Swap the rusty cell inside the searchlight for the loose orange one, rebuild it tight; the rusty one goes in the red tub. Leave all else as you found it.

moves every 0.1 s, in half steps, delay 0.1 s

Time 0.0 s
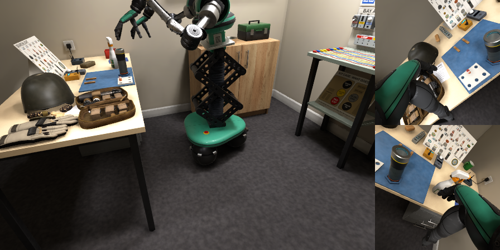C530 R415559666500600501401500486096t515488623i521606624m504606625r487607622l472604602e466542744 L418545569500600501599500513096t515512623i521394624m504394625r488393622l472396602e504545537

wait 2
Ri501500500r500489501l500498501
Ri502500500m501500500r500458494l502476507
Rm502500500r502437467l506446496
Rm502500500r503452448l507440467
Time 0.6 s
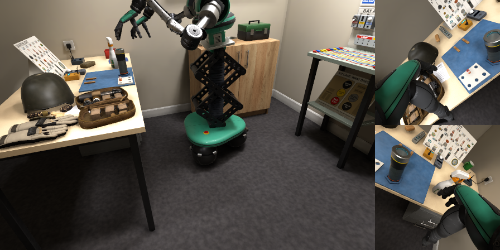C530 R415559666500600501401500486096t515488623i523605624m505606625r488560612l475574609e466542744 L418545569500600501599500513096t515512623i521394624m504394625r488393622l472396602e504545537

Ri501500500l504464455
Rl501491467
Rl500501488
Ri500498501r500500495l501501494
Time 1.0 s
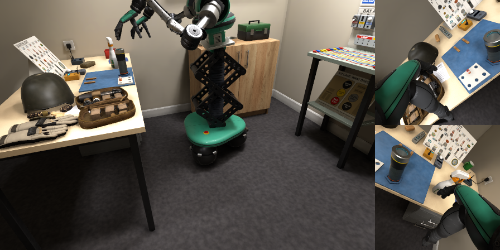C530 R415559666500600501401500486096t515488623i524605624m506606625r490540570l478538563e466542744 L418545569500600501599500513096t515512623i521394624m504394625r488393622l472396602e504545537

R505486491500482500500t500506501i500492501m500494500 L516500488500494500500
R514464475499454502500t500511501i500493501m500488500 L542500465499486502500
R526452456499434502500t500508501i500495500m500489500 L565498445499480502500
R536456438500428500500t500506500i500496500m500495500 L578498436500478500500
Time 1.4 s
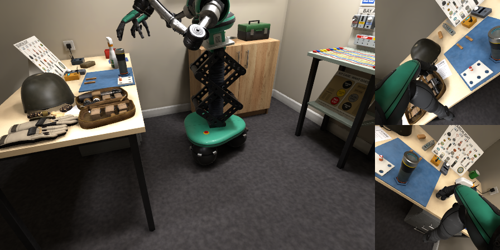C530 R418553662500600500408500461084t515497624i524597626m506596625r490540566l479539559e465541745 L425545563499600500598501521096t515512623i521394624m504394625r488393622l472396602e512544533

R542472425500428500500t500502500i500501500 L582500431500476497500
R544488419498428499500t500511501i500496501m500495500r500501499l500500499 L582500431500476497500
R540498424498426499500t500501500i500498500m500499500r500501500l500501500 L581498433498478499500e590498486
R537498431498426499500t500507500i500497500m500497500r500500499 L579498434500480500500
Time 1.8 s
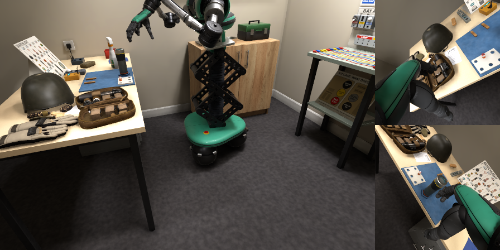C530 R426550646500600501439501421073t515504625i524594626m506592625r490540566l479539559e461541737 L441545549499600500593501537096t515512623i521394624m504394625r488393622l472396602e531541528

R527498452497446500500t500496499m500502500r500500501l500500501 L581500433500478500500
R513500477497474500500m500501500 L582500431500476497500e558544522
L583500429500476497500e559530520
R502500501500500500500t500498500 L583500429500478497500e568516517
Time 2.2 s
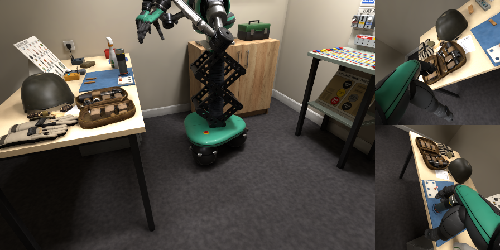C530 R429550640500600500460500408077t515501624i524593626m506593625r490540566l479539560e459541733 L457545535499600500586501551096t515512623i521394624m504394625r488393622l472396602e543550532

R502500501 L578502433500478497500e566508516
L570500439500476497500e556504515
L548500457498482499500e536502510
L524500479498490499500e517500505
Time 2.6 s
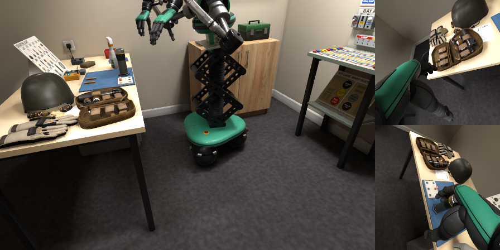C530 R430550640500600500460500409078t515500624i524593626m506593625r490540566l479539560e459541733 L471545523499600500578500563096t515512623i521394624m504394625r488393622l472396602e554552535

hold
hold
hold
hold
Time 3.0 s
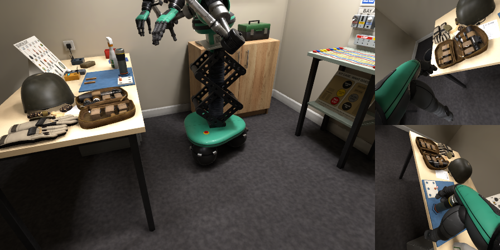C530 R429550640500600500460500409078t515500624i524593626m506593625r490540566l479539560e459541733 L472545522500600500577500564096t515512623i521394624m504394625r488393622l472396602e555552535

B504500502
B511500504
B520499507
B527499510
B533499513
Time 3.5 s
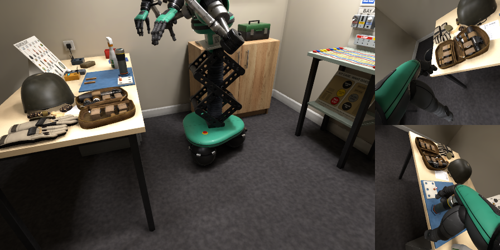C530 R425549638500600500461500408078t515500624i524593626m506593625r490540566l479539560e451541731 L469545521500600500576500565096t515512623i521394624m504394625r488393622l472396602e550552535

B537499514
B541499515
B543499517
B543499517
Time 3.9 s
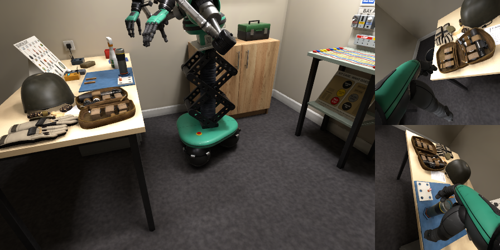C530 R410550631500600500465500407078t515500624i524593626m506593625r490540566l479539560e432541725 L459545516500600500573500568096t515512623i521394624m504394625r488393622l472396602e539552533

B542499516
B540499515
B535499514
B529499511
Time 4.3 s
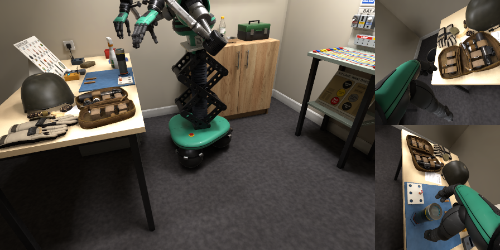C530 R394550623500600500469500405078t515500624i524593626m506593625r490540566l479539560e413541719 L448545510500600500570500571096t515512623i521394624m504394625r488393622l472396602e528552531

B523500508
B516500506
hold
hold
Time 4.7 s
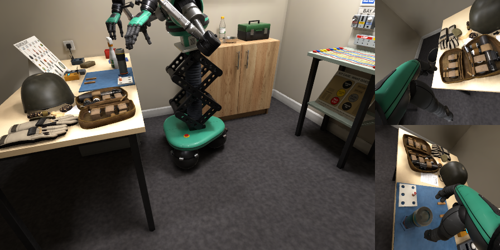C530 R386550619500600500471500404078t515500624i524593626m506593625r490540566l479539560e405541716 L443545507500600500568500573096t515512623i521394624m504394625r488393622l472396602e524552530

hold
hold
hold
hold
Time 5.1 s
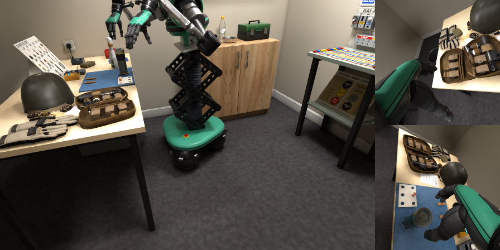C530 R387550619500600500471500404078t515500624i524593626m506593625r490540566l479539560e405541716 L444545508500600500568500573096t515512623i521394624m504394625r488393622l472396602e524552530

hold
hold
R503526500
R503550500500498500500
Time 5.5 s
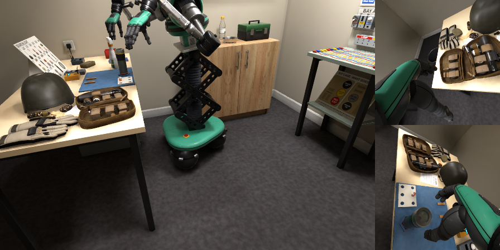C530 R387550619500600500471500404078t515500624i524593626m506593625r490540566l479539560e406542716 L443545507500600500568500573096t515512623i521394624m504394625r488393622l472396602e524552530

R501544498
R500516500
hold
hold
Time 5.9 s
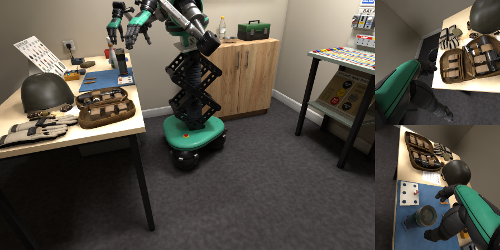C530 R387557619500600500472500404078t515500624i524593626m506593625r490540566l479539560e407545717 L443545507500600500568500573096t515512623i521394624m504394625r488393622l472396602e524552530

hold
R500502500500542500500
R498506499500582500500
R500508497500606500500
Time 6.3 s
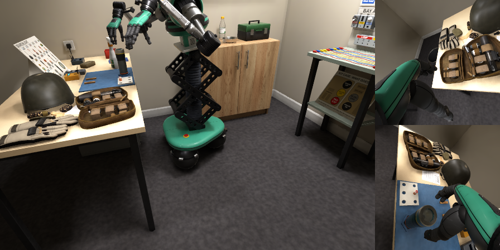C530 R387557619500600500456500410078t515500624i524593626m506593625r490540566l479539560e407545717 L443545507500600500568500573096t515512623i521394624m504394625r488393622l472396602e524552530

R500510497500608500500
R498510499500610500500
R498512499500606500500e483494419
R498510496503598500500e474460429
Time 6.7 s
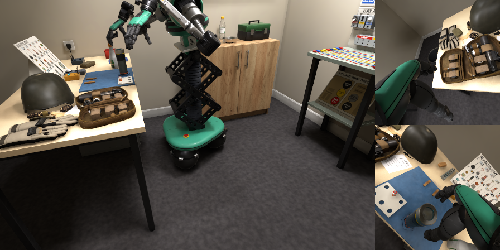C530 R387559619501600499407500464078t515500624i524593626m506593625r490540567l479539560e405546704 L443545507500600500568500573096t515512623i521394624m504394625r488393622l472396602e524552530

R500510494503588500500e460398449
R501508496503586500500e457348455
R499510502500594500500e471334445
R496508502500604500500e492356427
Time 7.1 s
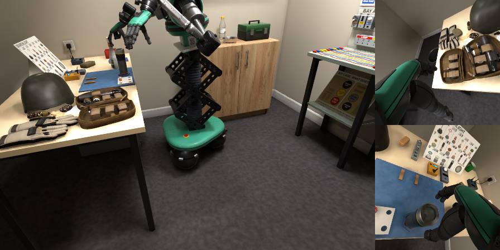C530 R387562618500600500403500525078t515500624i524593626m506593625r490540567l479539560e398521694 L443545507500600500568500573096t515512623i521394624m504394625r488393622l472396602e524552530

R496508499501608498500e509388417
R497508497501608498500e518420422
R498508499500608497500e521448428
R498504499498592499500e518470446
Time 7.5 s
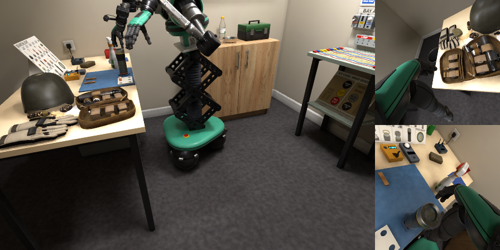C530 R386564618499600500446500584078t515500624i524593626m506593625r490540567l479539560e400503678 L443545507500600500568500573096t515512623i521394624m504394625r488393622l472396602e524552530

R501500498500554500500
hold
hold
hold
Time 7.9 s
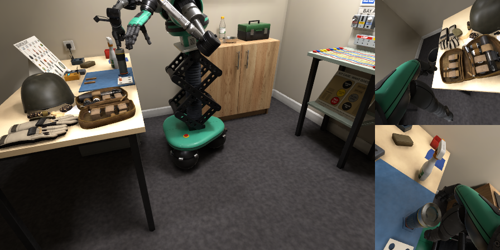C530 R386564618499600500477500597078t515500624i524593626m506593625r490540567l479539560e402502675 L443545507500600500569500573096t515512623i521394624m504394625r488393622l472396602e524552530

R500528500e504490495
R500554503498500499500e505490488
R500564503e506494481
R500554500e503506487
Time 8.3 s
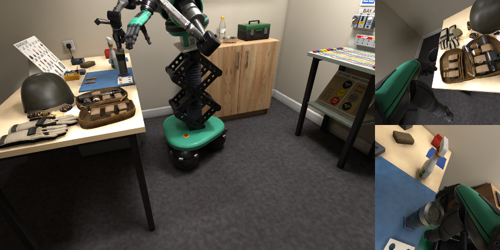C530 R386571618500600500477500597078t515500624i524593626m506593625r490540567l479539560e402501673 L443545507500600500568500573096t515512623i521394624m504394625r488393622l472396602e524552530

R500534500
hold
hold
hold
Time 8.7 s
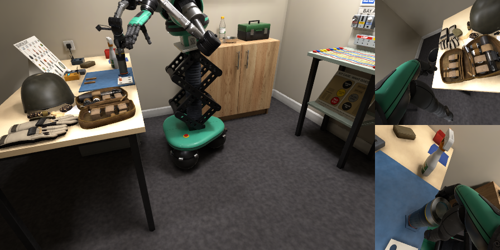C530 R386576618500600500477500597078t515500624i524593626m506593625r490540565l479539560e403502672 L444545508500600500568500573096t515512623i521394624m504394625r488393622l472396602e524552530

R498504499t500504500m500497500
R498500499t500506500i500497499m500495500
Rt500506500m500495500r500500501
Rt500506500i500496500m500495500
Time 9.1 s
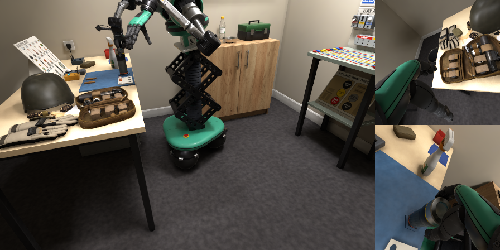C530 R386576618501600500477500597070t515505624i524591625m506589625r490540566l479539560e403501672 L444545507500600500568500573096t515512623i521394624m504394625r488393622l472396602e524552530

Rt500505500i500494500m500495500
Rt500505500i500494500m500495500
Rt500505500i500495500m500495500
Rt500504500i500495500m500495500
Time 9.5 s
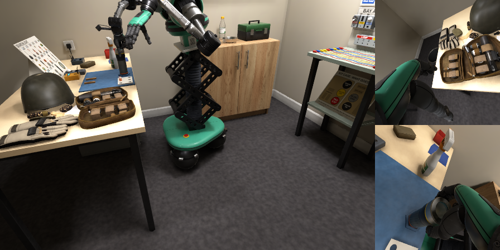C530 R386576618500600500477500597058t515510624i524584625m506583625r490540566l479539560e403501672 L444545507500600500568500573096t515512623i521394624m504394625r488393622l472396602e524552530

Rt500499500i500495500m500495500
Ri500495500m501500500
Rt500505500i500498500m500498499
Rt501515499i500494500m500493499r500500498l500500498
Rt501523497i499490499m500489498r500500497l501500497
Rt501524496i499489498m500489497
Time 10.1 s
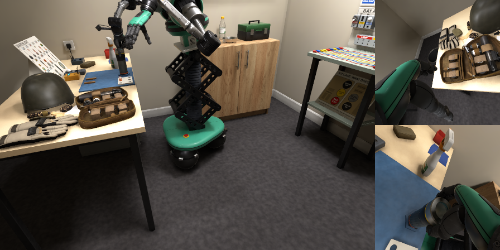C530 R386576618500600500477500597053t515512624i524580625m506580625r490540565l479539559e403501672 L444545507500600500568500573096t515512623i521394624m504394625r488393622l472396602e524552530

R500500500t501525496i499487498m500487497r500500497l501500497
R500500500500490500500r500500497
R500500500500454500500l500500498
R500500500502414501500r499500497l500500498
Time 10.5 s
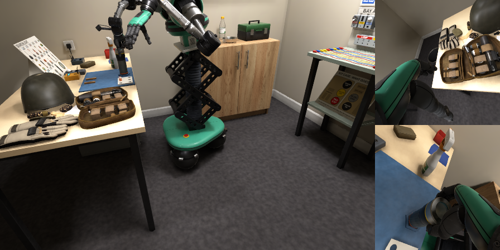C530 R386576618500600500472500596052t516512624i524580625m506580625r491540561l479539555e402500673 L443545507500600500568500573096t515512623i521394624m504394625r488393622l472396602e524552530

R500500500500388503500e496460547
R500500500499384502500t499525496i499488499r500501497l500501498
R500500500500384500500e499458571
R500500497502384501500
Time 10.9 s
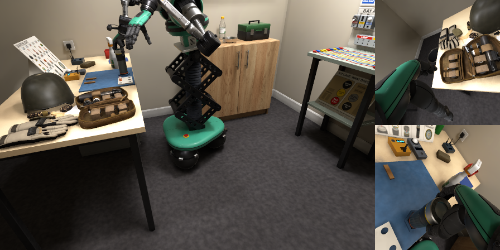C530 R386576618500600499414500551052t516512624i524580625m506579625r490541558l479540553e402493685 L444545507500600500569500573096t515512623i521394624m504394625r488393622l472396602e524552530

R501500498502384501500r499501499l500501499
R500500500499386502500e503488599
R500500500499386502500
R502500501499386502500r500501499l500501499e514494590
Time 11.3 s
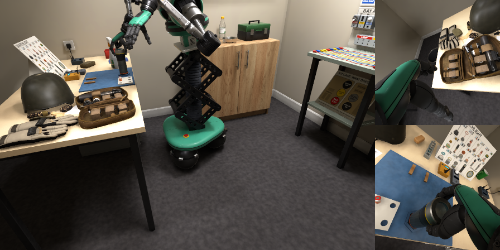C530 R386576618500600500403500474052t515512624i524579625m506579625r490542557l478541552e402489704 L443545507500600500569500573096t515512623i521394624m504394625r488393622l472396602e524551530

R500500500500396500500
R500500500500406500500e515486543
R500500500498416499500e514478518
R500500500497430500500
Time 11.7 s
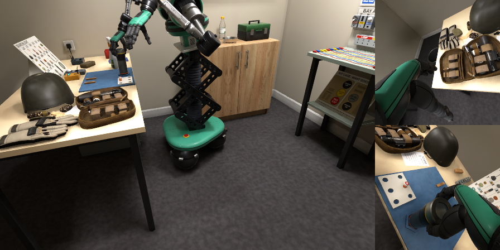C530 R386576618500600501444501417052t515512624i524579625m506579625r490543556l478542551e405486713 L443545507500600500568500573096t515512623i521394624m504394625r488393622l472396602e524552530

R498498499497440500500e497520519
R497498500499444502500e485566535
R497500500499440502500
R496500502499432502500
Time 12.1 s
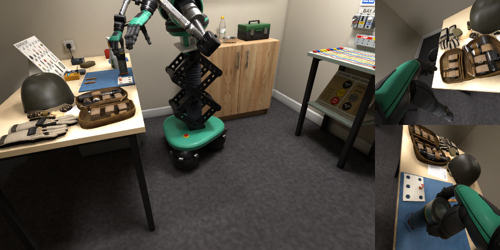C530 R386576618500600501483501401052t515512624i524579626m506579625r490543556l478542551e404496718 L443545507500600500568500573096t515512623i521394624m504394625r488393622l472396602e524552530

R500498500499424502500
R500498500500414500500
R500500500500400500500e480560450
R500500500500388500500
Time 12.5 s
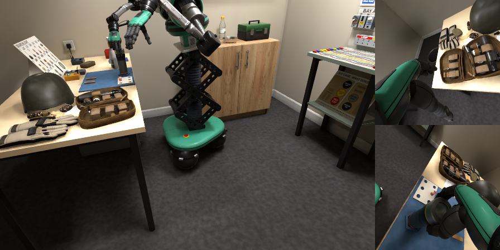C530 R386576618500600501537501407052t515512624i524579626m506580625r490543556l478542551e400510714 L444545507500600500568500573096t515512623i521394624m504394625r488393622l472396602e524552530

R500500500499384502500e483530408
R500500500499384502500
R500500500500384500500e496508387
R500500500502384501500
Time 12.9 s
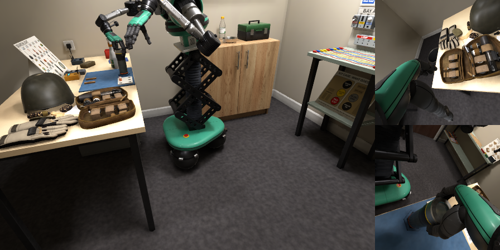C530 R386576618500600499592500461052t515512624i524579626m507580625r490543556l478542551e397515695 L443545507500600500568500573096t515512623i521394624m504394625r488393622l472396602e524552530

R500500500503384503500
R502500501503382503500e518494404
R502500501502382504500
R500500500502402504500t501514499i499493500m500493499e516482442
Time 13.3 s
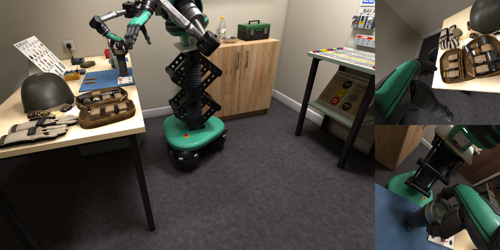C530 R386576618501600499592500539052t515512624i524579626m507580625r490542556l478542551e400515677 L443545507500600500568500573096t515512623i521394624m504394625r488393622l472396602e524552530

R500500500503444503500t500501500i500499500m500499500
R499496502503480503500t499499500i500501500m500501500
R499494502t499499500i500502500m500502500
R497492500502498501500t499499500i500502500m500503500
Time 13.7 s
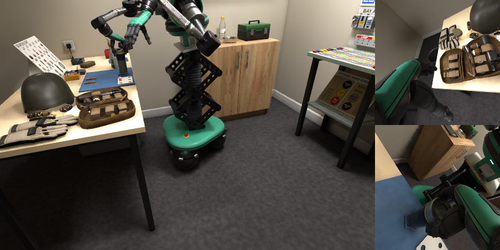C530 R386575618501600499573500568056t516510625i524581626m507581626r490542556l478542551e401513673 L443545507500600500569500573096t515512623i521394624m504394625r488393622l472396602e524552530

Rt499498500i500503500m500503500
R500496500t500495500i500506500m500506500r500498502l500499501
Rt500497500r500498506l501498505
Rm500503500l500499503
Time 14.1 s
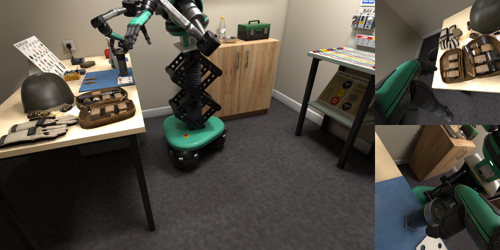C530 R386574618500600500572500569065t515506625i524586626m507586626r490541557l478541552e401513672 L443545507500600500568500573096t515512623i521394624m504394625r488393622l472396602e524552530

R499500502500504500500l501499505
R500500500500540500500r500500502l501499504
R500500500500582500500r500500502e487510542
R499500502500610500500r500500502l500500502
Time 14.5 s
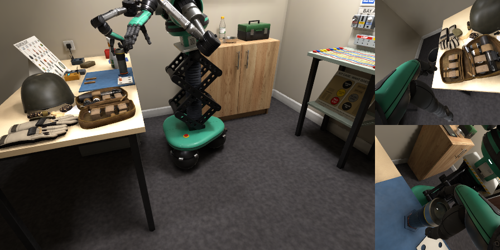C530 R386575618500600500583500556067t515506625i524588626m507588626r490540563l479539558e400514676 L444545507500600500568500573096t515512623i521394624m504394625r488393622l472396602e524552530

R499498502500616500500r500500502l500500501e483504589
R499498502498618499500r500500502
R500496500498618499500e493494611
R502498501498618499500
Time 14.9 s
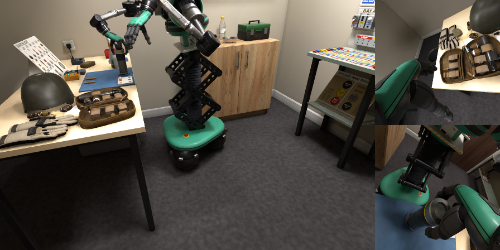C530 R386575618499600501598501480067t515506625i524588626m507588626r490540565l479539559e397514694 L443545507500600500569500573096t515512623i521394624m504394625r488393622l472396602e524552530

R500496500498618499500e510484616
R499498502496618499500e517474605
R499496502496616499500
R502496501496604499500e523446565
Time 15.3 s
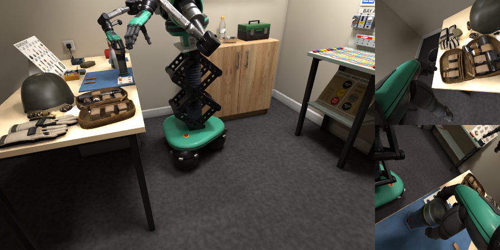C530 R386575618500600501553501415067t515506625i524588626m507588626r490540566l479539559e400509715 L443545507500600500569500573096t515512623i521394624m504394625r488393622l472396602e524552530

R503498500497590500500e521428534
R501498498499582502500
R501498498498572499500e520408486
R503498500498564499500e518422479
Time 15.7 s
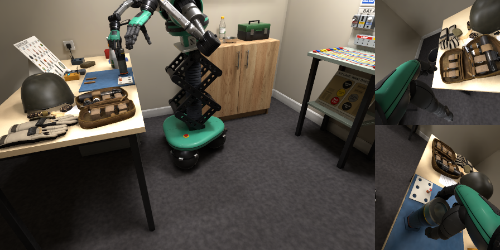C530 R386575618500600501493501400067t515506625i524588626m507588626r490540566l479539559e404494718 L443545507500600500568500573096t515512623i521394624m504394625r488393622l472396602e524552530

R504498501500560500500e509464487
R504500501500564500500e497510500
R500500500500578500500e485546508
R497500500498592499500
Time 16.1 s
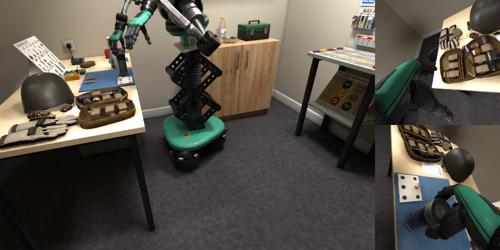C530 R386575618500600501451501413067t515506625i524588626m507588626r490540566l479539559e404492717 L444545507500600500569500573096t515512623i521394624m504394625r488393622l472396602e524552530

R496498499500604500500
R498500499500612500500e481504422
R501500498502616501500
R501500498502616501500e489502392
